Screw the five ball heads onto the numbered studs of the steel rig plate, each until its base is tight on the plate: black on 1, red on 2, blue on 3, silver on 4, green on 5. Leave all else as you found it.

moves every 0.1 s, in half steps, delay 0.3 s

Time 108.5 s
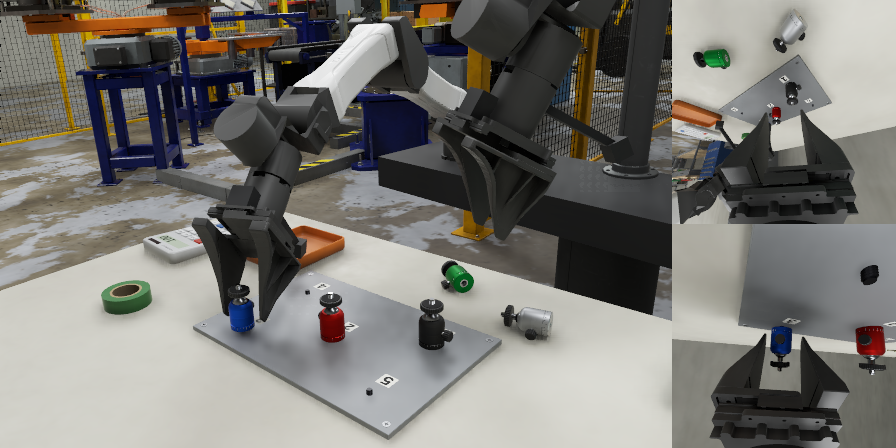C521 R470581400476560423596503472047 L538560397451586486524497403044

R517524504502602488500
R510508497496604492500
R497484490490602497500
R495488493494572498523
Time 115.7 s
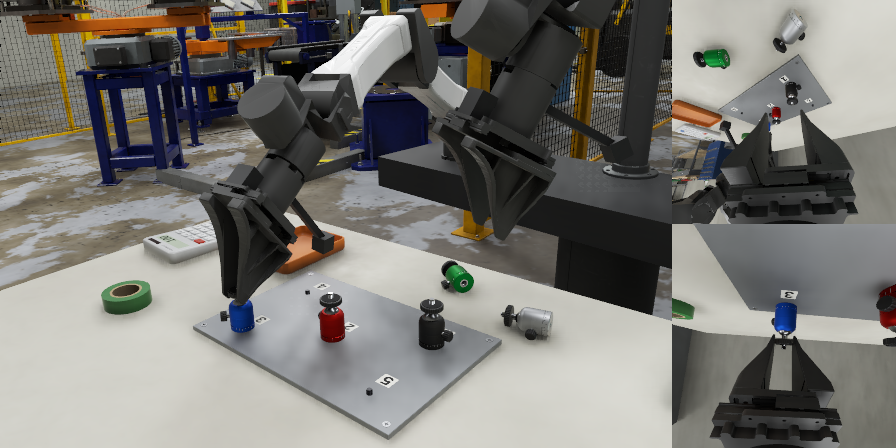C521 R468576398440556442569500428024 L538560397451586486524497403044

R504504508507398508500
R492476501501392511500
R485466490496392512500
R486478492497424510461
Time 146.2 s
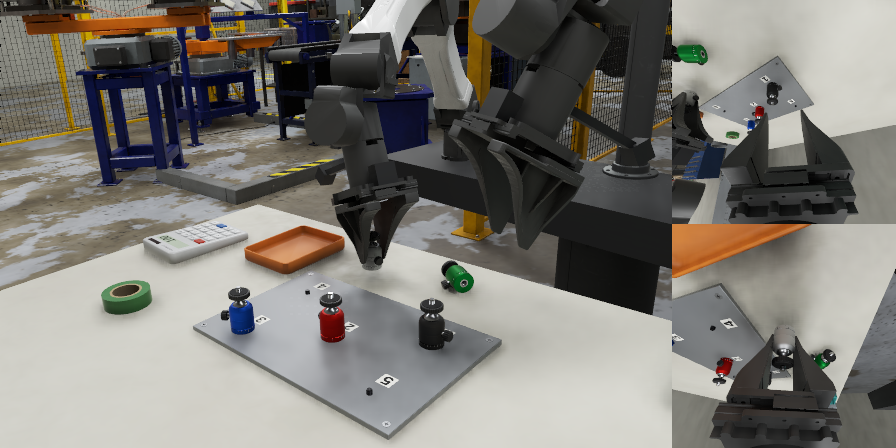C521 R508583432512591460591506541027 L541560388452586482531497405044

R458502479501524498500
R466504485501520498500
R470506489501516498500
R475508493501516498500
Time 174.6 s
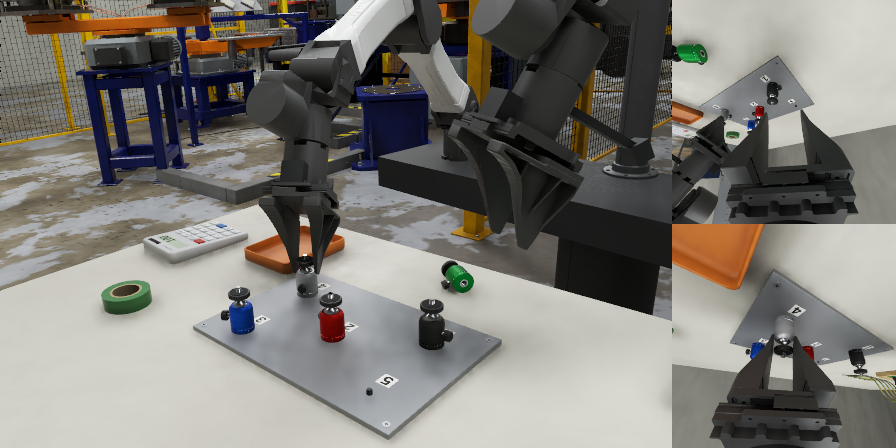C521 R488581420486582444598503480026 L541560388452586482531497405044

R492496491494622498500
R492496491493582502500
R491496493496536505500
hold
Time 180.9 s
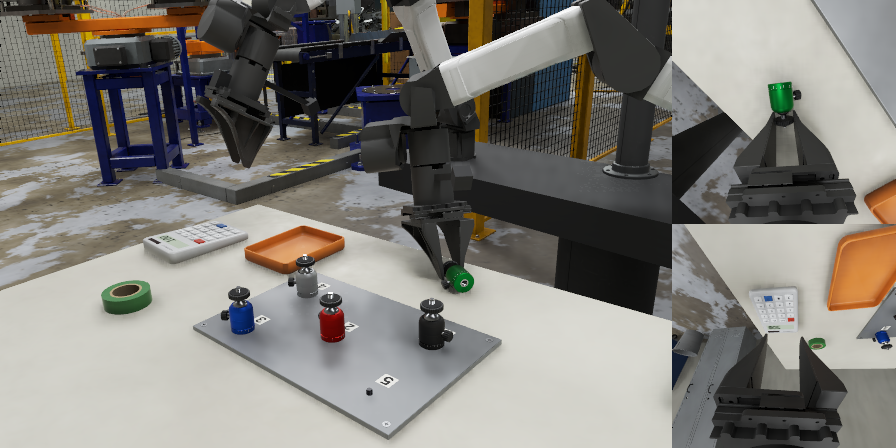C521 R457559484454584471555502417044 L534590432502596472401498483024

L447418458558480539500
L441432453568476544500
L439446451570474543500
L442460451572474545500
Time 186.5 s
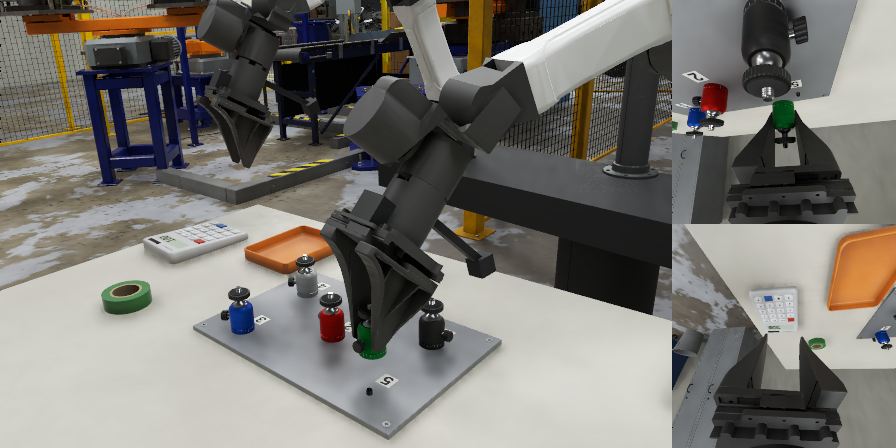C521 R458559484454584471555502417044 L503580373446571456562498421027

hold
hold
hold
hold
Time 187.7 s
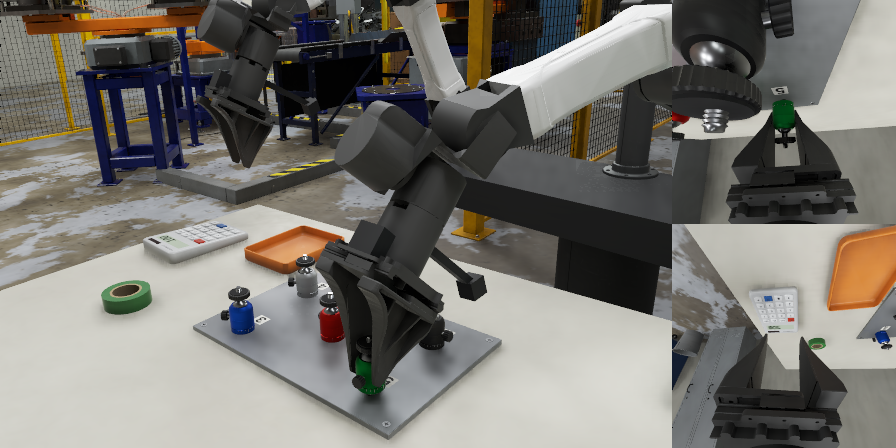C521 R458559484454584471555502417044 L503584367449572452567499426027

L504520498
L499520494
L498518493
L498518496
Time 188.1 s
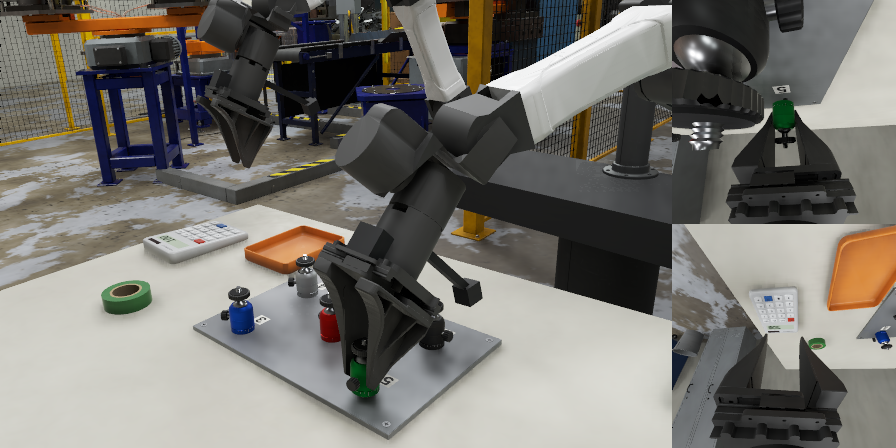C521 R458559484454584471555502417044 L501584367447570452568500426027

hold
hold
hold
hold
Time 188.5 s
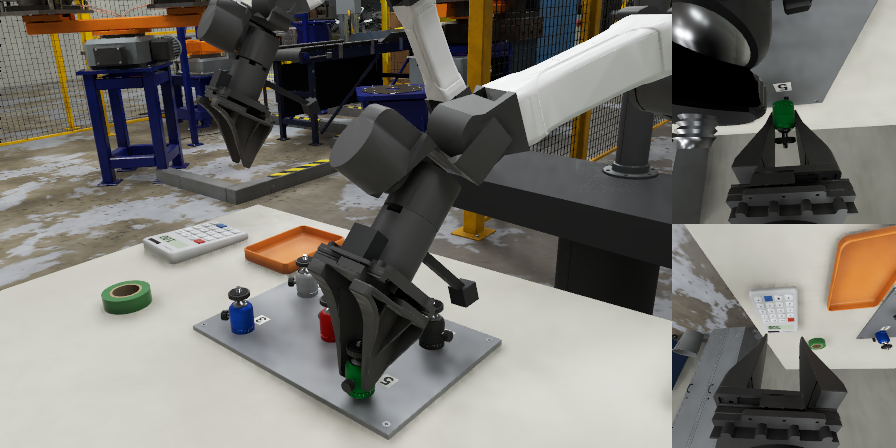C521 R458559484454584471555502417044 L500585366447570452568500426027

L507494501
L510470503
L513452503500500500500
L507440501498500506500
L497456498499500507500
L485482493501500506500
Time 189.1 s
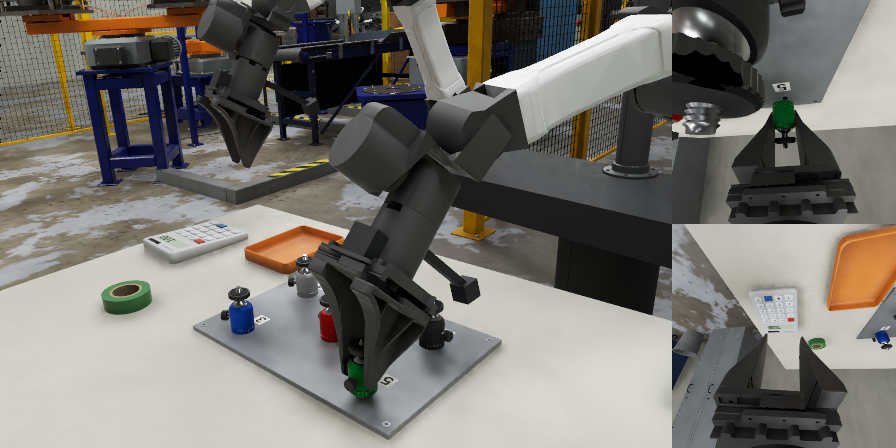C521 R458559484454584471555502417044 L501584367448571452568499426027

L481488495
hold
hold
hold
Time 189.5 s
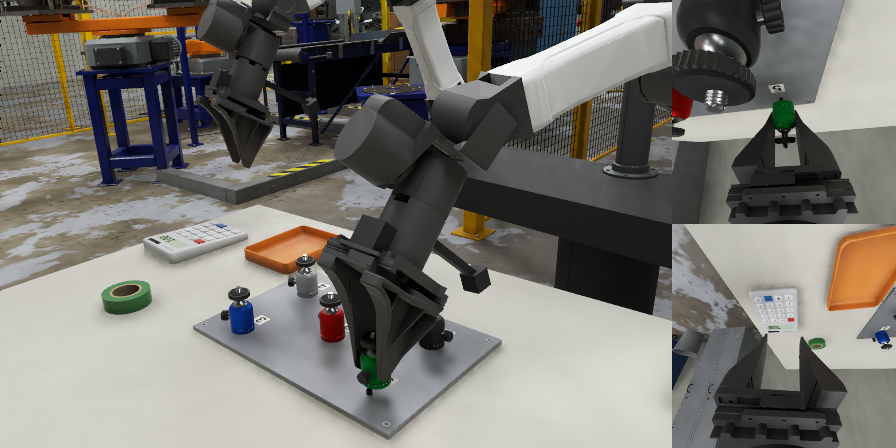C521 R458559484454584471555502417044 L504583367451573453568498426027

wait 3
L497494498498500506500
L500492497497498508500
L508508496498498503500
L505516497499498502500
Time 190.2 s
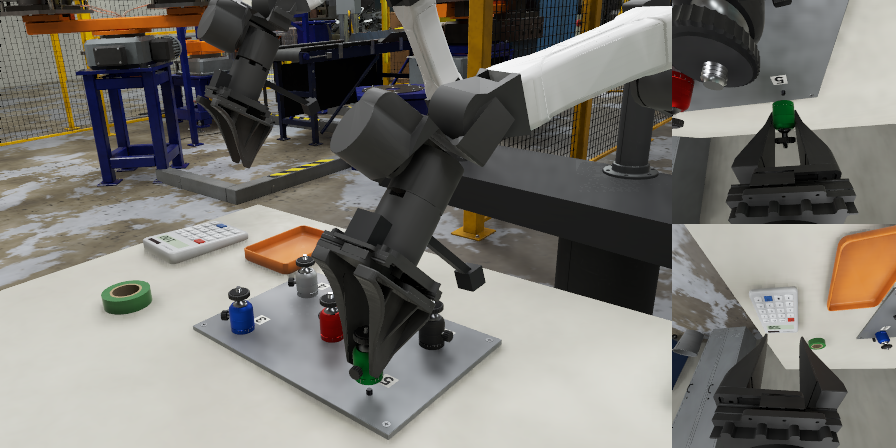C521 R458559484454584471555502417044 L502581367449572452568499426027

L503514500500500500500
L507516498
L503518500
L498518499
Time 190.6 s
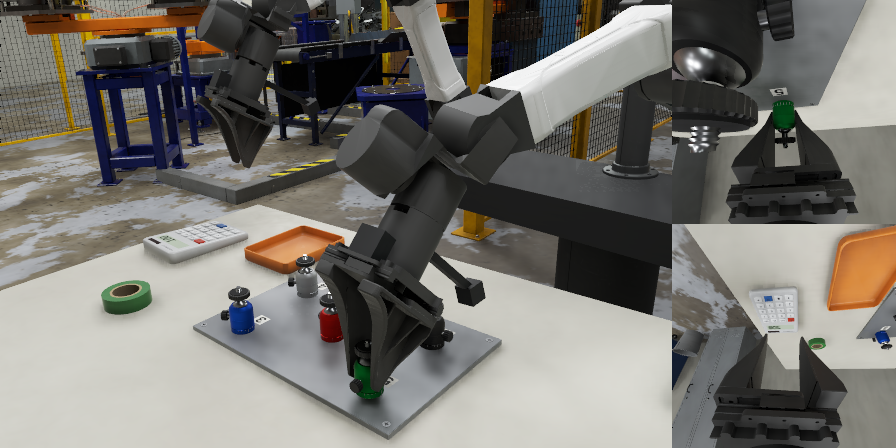C521 R458559484454584471555502417044 L502585367448570451568499427027

L495518496
L492516494
L491516495
hold
hold
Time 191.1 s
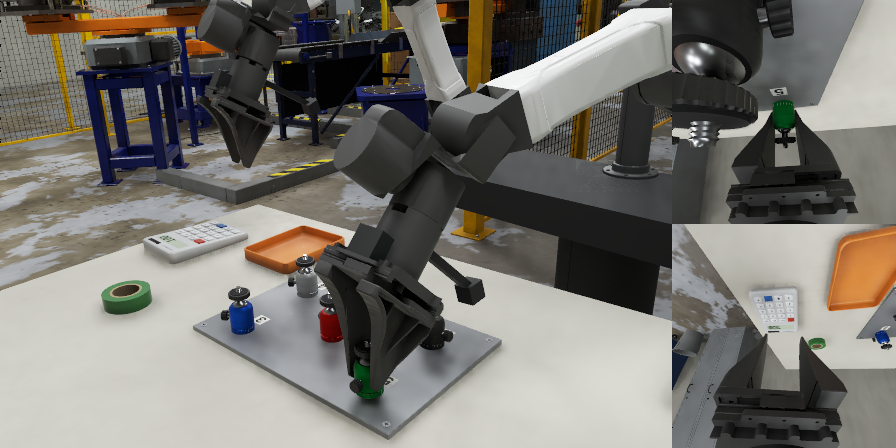C521 R458559484454584471555502417044 L502585367449571451568498427027

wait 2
L493518499500530500500
L493520502501562498500
L496522505501582498500
L497524508502584497500
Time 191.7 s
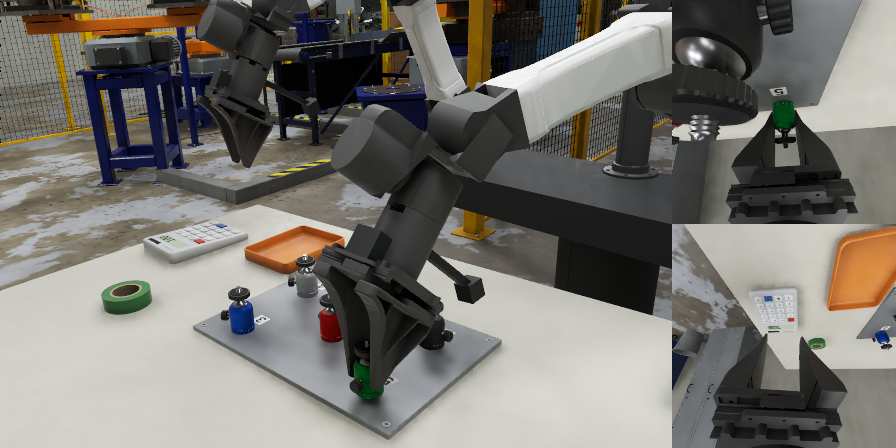C521 R458559484454584471555502417044 L502585367450572452568498427027

L498524509502582497500
L499524507502576497500
L501522506501550498500
hold
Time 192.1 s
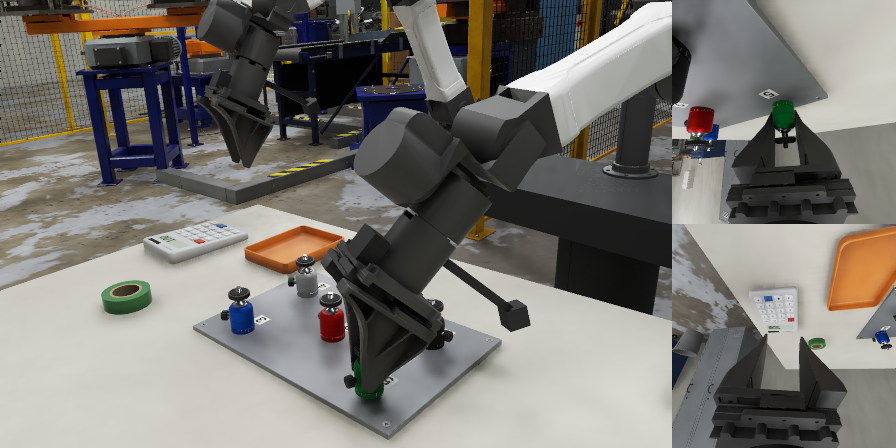C521 R458559484454584471555502417044 L502585367435573479527497404027

hold
hold
L500502497500502500529
L501482496498502503500
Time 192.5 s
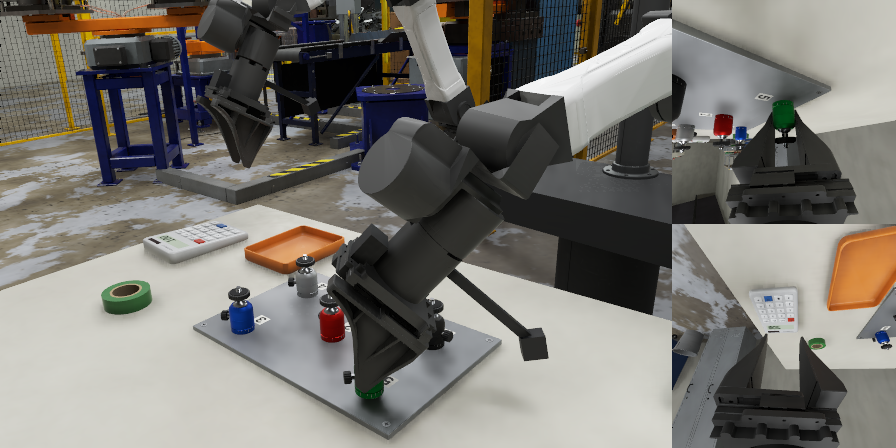C521 R458559484454584471555502417044 L501586368432573502492496400027

L504460498
L507440501499494504500
L500440500500454513500
L495452496497408523500
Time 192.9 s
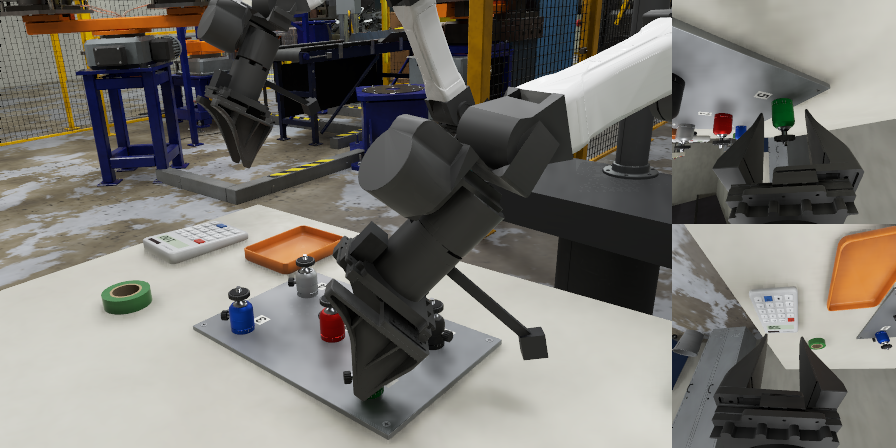C521 R458559484454584471555502417044 L501585368432573502492495400056

L493464499493384531500
L495470503489378530500
L503490505487380523500
L509506505485394516460
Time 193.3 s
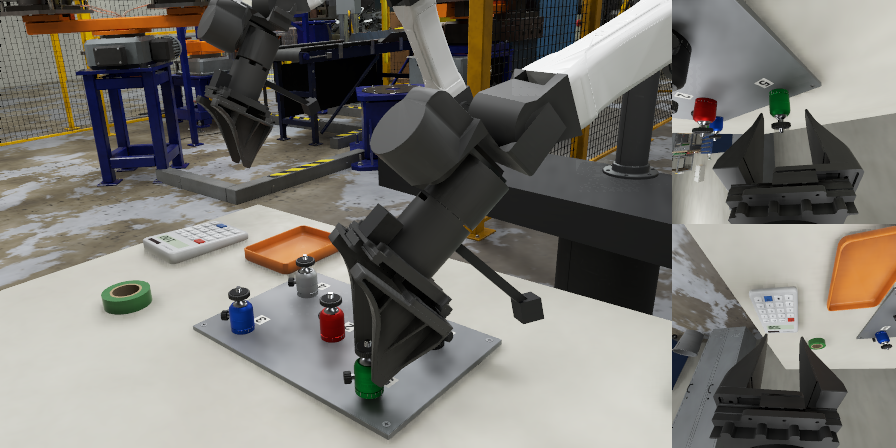C521 R458559484454584471555502417044 L503580368432569474532496405056

L498502499488470511460
L494494498495558506465
L490492503500610503500
L491496505500624500500
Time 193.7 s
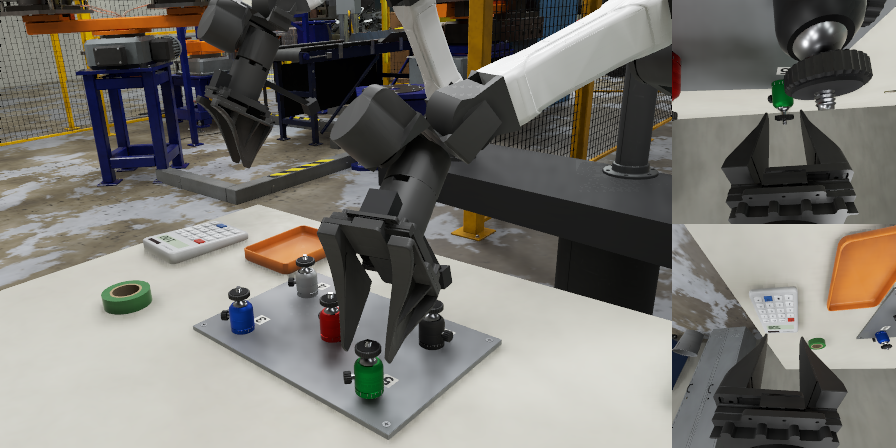C521 R458559484454584471555502417044 L503577368459557429586498449042

L495508506501622498500
L497520508504622495500
L498520506502620494500
L498514506501608496523
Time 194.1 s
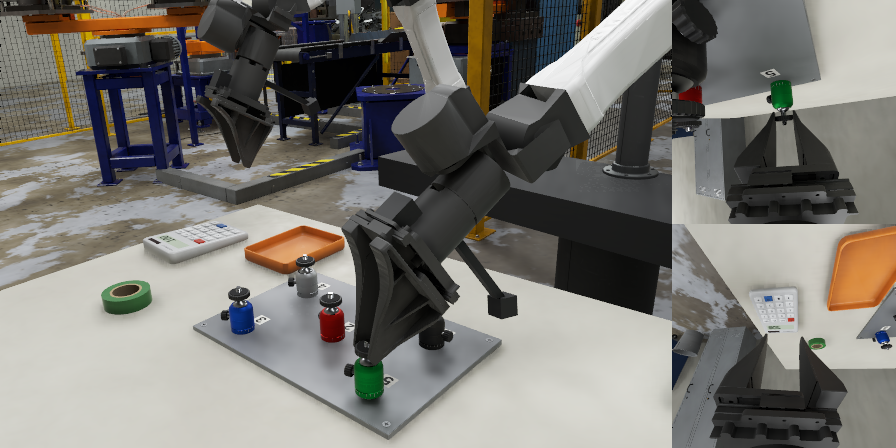C521 R458559484454584471555502417044 L502578367424556466538495408024

L498502503502536501500
L498490496503452505500
L508492503506400502500
L504482508505384507500
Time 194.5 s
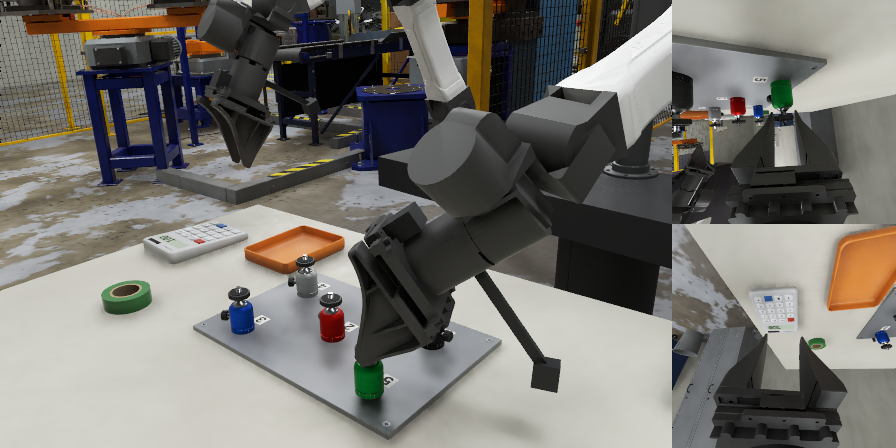C521 R458559484454584471555502417044 L501578369422557526464494407039

L501482506501382508500
L503490500499380507500
L505492497499380504500
L500494497499384504461
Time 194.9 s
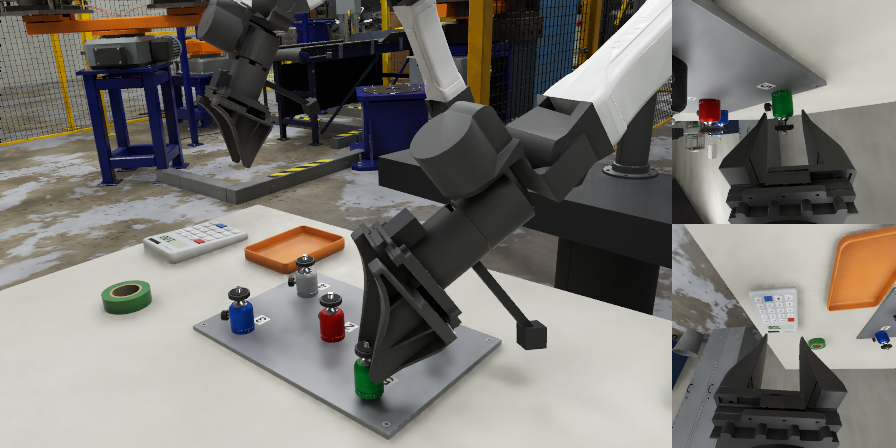C521 R458559484454584471555502417044 L503581369422558475528496404047

L496492499498446506500
L499492502498534503500
L494492508500596500500
L495494509498618499500
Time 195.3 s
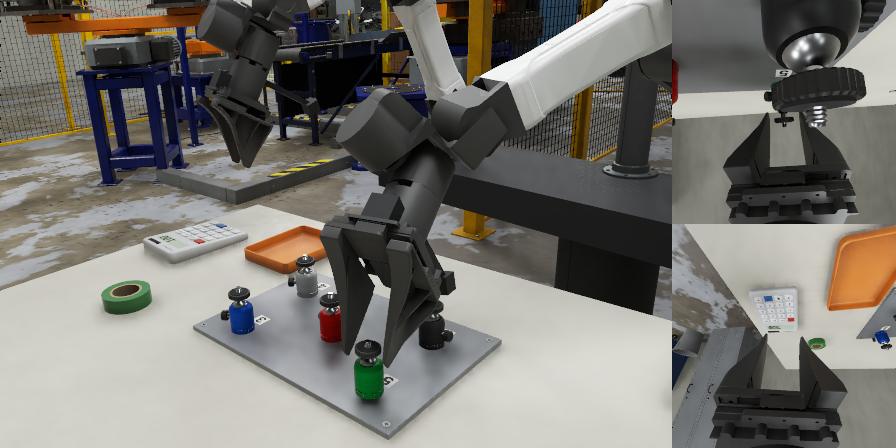C521 R458559484454584471555502417044 L503578368456556430584499446040

L498502509498620496500
L503516510501622493500
L505520509500622490500
L505516507499622492523
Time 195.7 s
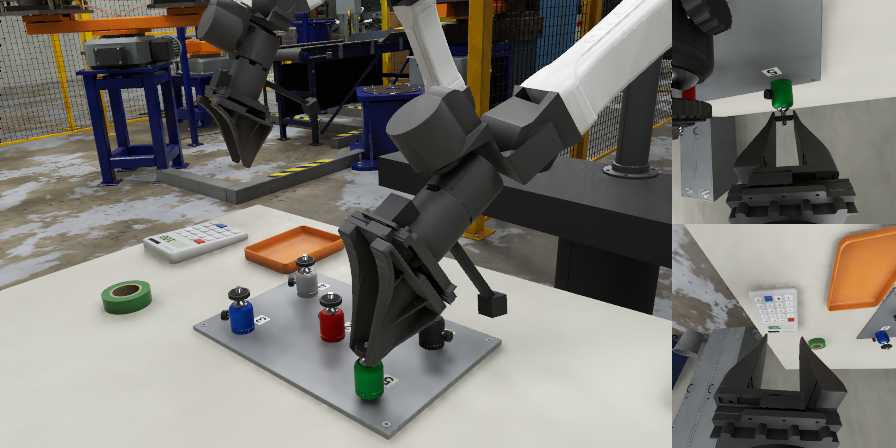C521 R458559484454584471555502417044 L502577367426554460545497411024

L506506502499566494500
L504494501500478500500
L508492503503414500500
L508486509505388504500
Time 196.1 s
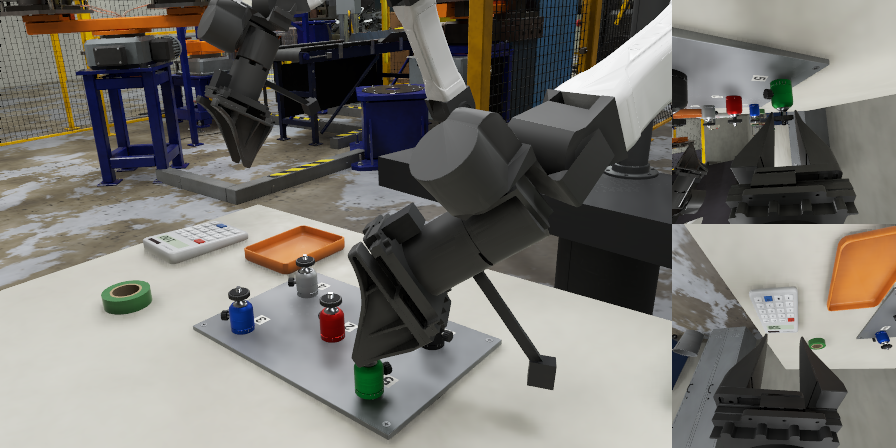C521 R458559484454584471555502417044 L501578369421556524467494406039

L502482507502382507500
L503490502501380506500
L504494498498378506500
L500494497498380506500
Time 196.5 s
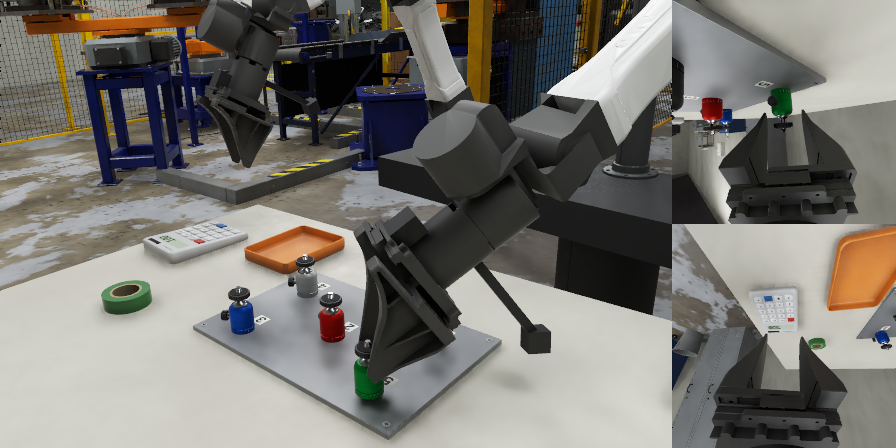C521 R458559484454584471555502417044 L502580369421558480522496402047

L500500500496402505500
L503508505497446500500
hold
hold
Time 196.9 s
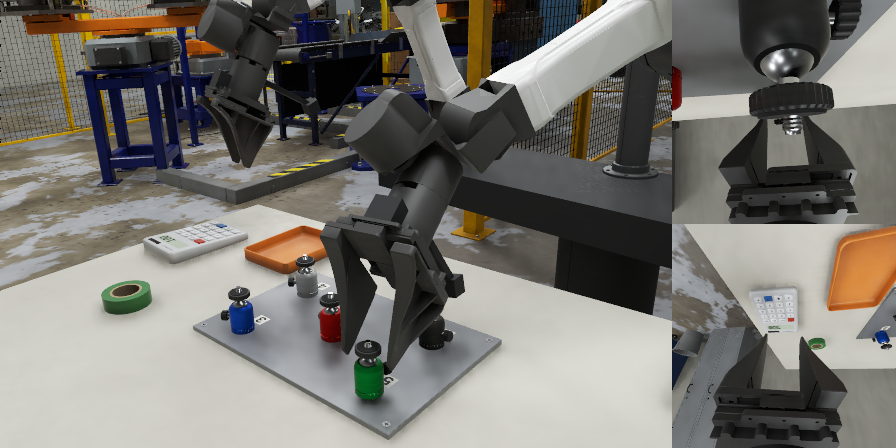C521 R458559484454584471555502417044 L503578368458556428586499449047

L503514502500498497500
hold
hold
L494500495500546500461
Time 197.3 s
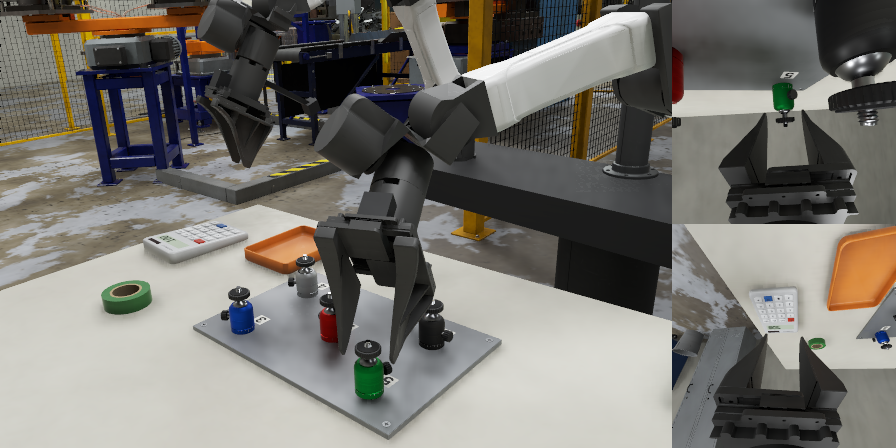C521 R458559484454584471555502417044 L504578369469555423592499462047

L492488491499592502500
L504482495498618499500
L492484504497624500500
L495496506498622499500
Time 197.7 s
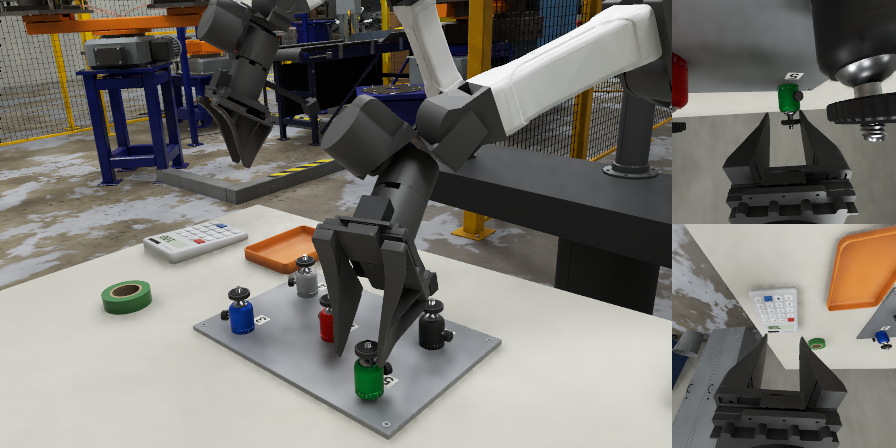C521 R458559484454584471555502417044 L503579367457555428585497447029

L498510506501622496500
L499508504499622494500
L499502504500608497523
L499492502500532503500
